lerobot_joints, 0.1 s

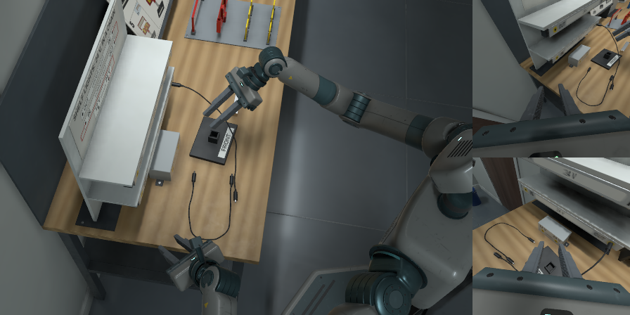R joints 50 17 -29 91 -118 82 -23, 741 -26 978, 33 66 -67, 90 -45 1, 38. L joints 119 86 -126 139 45 -49 -122, 553 373 1026, 74 -18 -64, -23 -97 0, 38. Torso joints 706. Base. Camera 149 732 2371, 28 -43 -86, -79 -61 5
{"right_j1.pos": 50.0, "right_j2.pos": 16.7, "right_j3.pos": -29.2, "right_j4.pos": 90.9, "right_j5.pos": -118.4, "right_j6.pos": 82.2, "right_j7.pos": -22.7, "right_grip.pos": 30, "left_j1.pos": 118.7, "left_j2.pos": 85.8, "left_j3.pos": -125.8, "left_j4.pos": 139.3, "left_j5.pos": 45.4, "left_j6.pos": -49.1, "left_j7.pos": -122.5, "left_grip.pos": 30, "t1.pos": 706.4, "forward.pos": 0.0, "left.pos": 0.0, "turn_left.pos": 0.0}

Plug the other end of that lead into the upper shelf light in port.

{"right_j1.pos": 47.6, "right_j2.pos": 16.8, "right_j3.pos": -29.8, "right_j4.pos": 92.5, "right_j5.pos": -111.0, "right_j6.pos": 85.4, "right_j7.pos": -31.6, "right_grip.pos": 30, "left_j1.pos": 118.7, "left_j2.pos": 85.7, "left_j3.pos": -125.8, "left_j4.pos": 139.2, "left_j5.pos": 45.3, "left_j6.pos": -49.0, "left_j7.pos": -122.4, "left_grip.pos": 30, "t1.pos": 707.1, "forward.pos": 0.1, "left.pos": 0.0, "turn_left.pos": 0.0}
